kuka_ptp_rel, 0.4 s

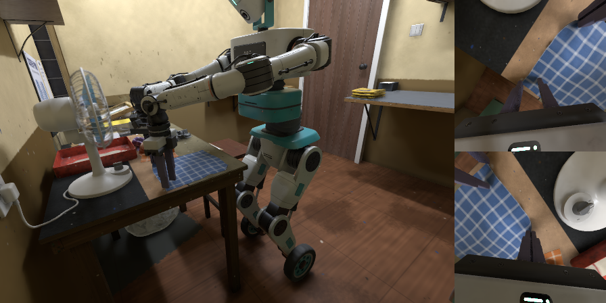R joints 70 15 -75 65 69 -91 2, 555 -97 787, -1 -1 -100, 71 -71 0, 2. L joints 82 13 -98 62 88 -78 4, 558 84 776, 0 0 -100, -71 -71 0, 40. Torso joints 321. Base. Camera 714 744 1134, -47 -79 -38, -84 53 -6

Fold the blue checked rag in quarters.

R: PTP_REL {A1 0.01, A2 -0.09, A3 0.00, A4 -0.08, A5 -0.02, A6 -0.01, A7 0.01}
R: GRIP(3.2)
L: PTP_REL {A1 -0.41, A2 0.02, A3 -0.05, A4 -0.49, A5 -0.17, A6 0.35, A7 -0.46}
